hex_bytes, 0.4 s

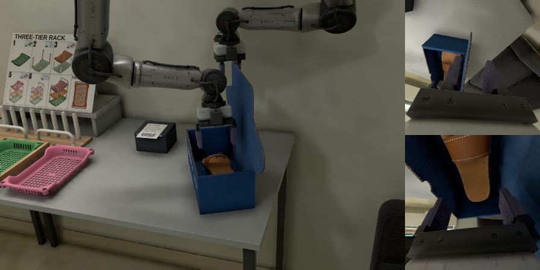R 13 556 1109, 4 97 -24, 99 -1 12, 87. L 69 436 1364, 0 100 0, 99 0 14, 38. Base. Camera 712, -2 43 90, 100 5 0

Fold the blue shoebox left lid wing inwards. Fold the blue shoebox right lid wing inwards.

48D6C960182BC7A93147680080080080080080097B800800800
